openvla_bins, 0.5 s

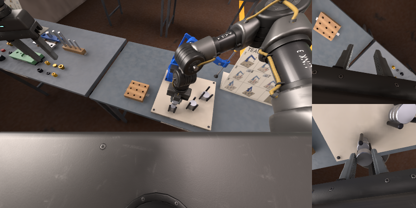R 114 -18 604, 0 44 90, 95 29 -14, 34. L -389 -167 364, 0 44 90, -99 14 -6, 48. Base. Head 0 64. Camera 657, 0 -43 -90

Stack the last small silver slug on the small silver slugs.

126 128 128 128 128 128 58 128 128 128 128 128 128 111 128 128 128 128 128
